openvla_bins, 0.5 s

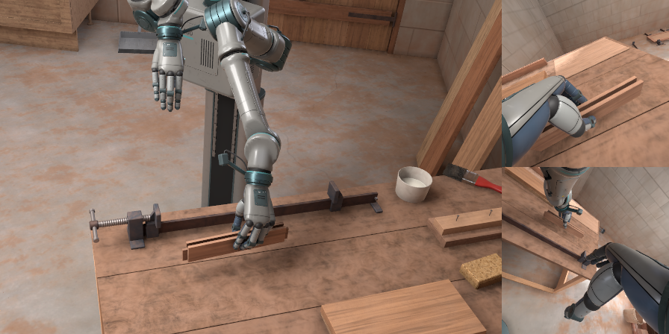R -191 -184 1550, -8 79 60, 9 61 -79, 93, tips 15 -10 122, 21 103 119, 4 105 123, -13 105 119, -28 101 98. L -31 168 1409, -39 79 46, -29 -59 76, 17, tips 16 -31 122, 21 -62 123, 4 -62 123, -13 -61 120, -27 -60 108. Camera 1062, 8 -79 -60

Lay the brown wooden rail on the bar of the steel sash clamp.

128 128 128 128 128 128 255 128 128 128 128 128 128 128 128 128 128 128 128 128 128 128 96 71 179 128 136 135 5 127 128 128 128 128 128 128 127 128 129 129 128 127 128 128
